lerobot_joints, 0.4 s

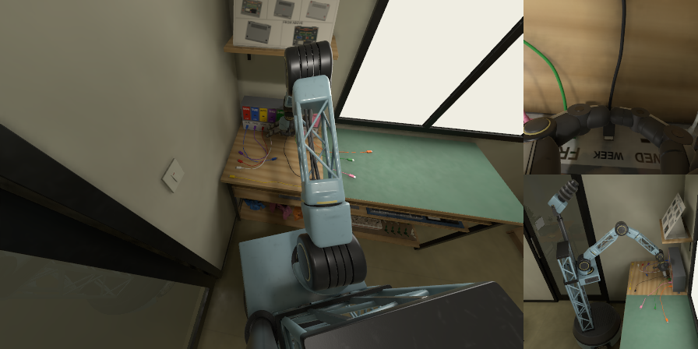R joints 3 51 -11 88 12 29 -89, 852 -162 818, 20 -8 -98, 34 94 -1, 0, tips 0 -12 158, 30 126 155, 0 8 161, -30 126 156. Torso joints 486. Base. Camera 11 188 1627, 56 -12 -82, -21 -98 0
{"j1.pos": 3.3, "j2.pos": 51.3, "j3.pos": -11.0, "j4.pos": 88.2, "j5.pos": 12.0, "j6.pos": 29.2, "j7.pos": -89.3, "grip.pos": 0, "thumb_x.pos": 0.0, "thumb_y.pos": -12.4, "thumb_z.pos": 158.2, "index_x.pos": 30.3, "index_y.pos": 126.3, "index_z.pos": 155.2, "middle_x.pos": 0.0, "middle_y.pos": 7.9, "middle_z.pos": 160.6, "ring_x.pos": -30.3, "ring_y.pos": 126.3, "ring_z.pos": 155.6, "t1.pos": 486.1, "forward.pos": 0.0, "left.pos": 0.0, "turn_left.pos": 0.0}

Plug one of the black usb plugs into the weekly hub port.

{"j1.pos": 3.6, "j2.pos": 52.2, "j3.pos": -10.9, "j4.pos": 86.9, "j5.pos": 11.9, "j6.pos": 29.6, "j7.pos": -89.3, "grip.pos": 0, "thumb_x.pos": 0.0, "thumb_y.pos": -3.7, "thumb_z.pos": 153.1, "index_x.pos": 30.3, "index_y.pos": 126.5, "index_z.pos": 155.0, "middle_x.pos": 0.0, "middle_y.pos": -6.2, "middle_z.pos": 151.6, "ring_x.pos": -30.3, "ring_y.pos": 126.6, "ring_z.pos": 155.4, "t1.pos": 486.1, "forward.pos": 0.1, "left.pos": 0.0, "turn_left.pos": 0.0}
